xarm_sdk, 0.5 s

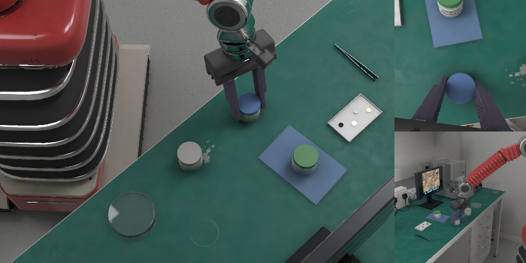R 303 587 26, 24 13 -96, 50 -86 1, 48. Camera 925 575 1209, -43 -7 -90, -6 100 -5
arm.set_servo_cartesian([303.4, 587.3, 26.2, 179.5, -16.1, 30.4])
arm.set_gripper_position(316)

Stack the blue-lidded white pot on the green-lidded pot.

arm.set_servo_cartesian([349.8, 632.2, 81.6, 179.6, -16.2, 30.3])
arm.set_gripper_position(283)
